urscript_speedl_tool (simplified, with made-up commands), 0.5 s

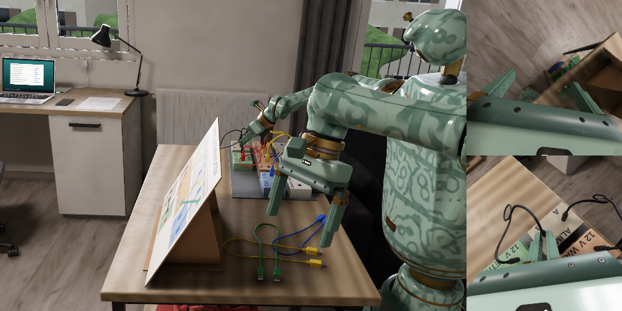R 71 517 1502, -56 77 31, 48 0 88, 9. L 128 345 596, -19 97 -16, -62 1 79, 110. Base. Camera 582, 2 36 93, 100 -6 0

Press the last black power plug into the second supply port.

right: speedl(in_tool([-0.008, 0.000, 0.012, 0.00, 0.00, 0.00]), a=5)
right: rq_move(255)
left: speedl(in_tool([0.000, 0.000, 0.000, 0.00, 0.00, 0.00]), a=5)
left: rq_move(0)
set_base([0.000, 0.000, 0.000])
